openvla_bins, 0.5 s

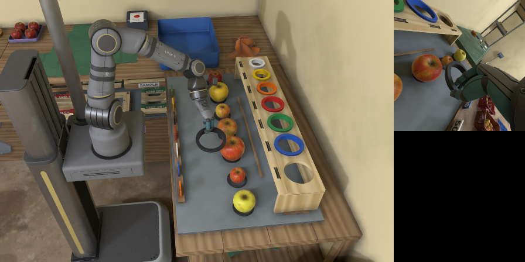R 37 -10 1270, 0 72 70, 33 66 -68, 6, tips 13 29 105, 18 48 105, 4 48 106. Base. Camera 1028, 0 -71 -70

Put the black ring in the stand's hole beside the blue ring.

203 138 79 128 121 120 0 128 128 128 128 128 128 127 128 127 128 128 128
